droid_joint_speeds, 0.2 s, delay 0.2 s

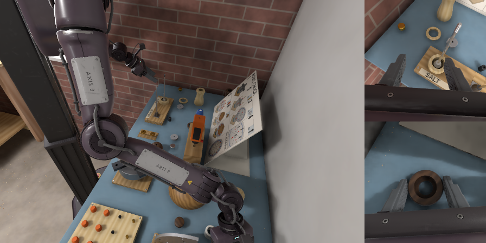R joints -9 29 18 59 15 -55 74, 283 -692 17, -11 -61 -79, -98 18 0, 55. L joints -39 32 -28 126 22 -32 12, 354 146 158, 73 -15 -67, -20 -98 0, 60. Torso joints 946. Base. Camera 49 -714 680, 37 64 -67, 89 -44 8

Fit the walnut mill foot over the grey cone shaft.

[-0.29, 0.05, 0.09, 0.53, -0.13, -0.31, 0.08, 0.56, -0.01, 0.00, 0.00, 0.00, 0.00, 0.01, 0.00, 0.46, 0.001, 0.000, 0.000, 0.00]
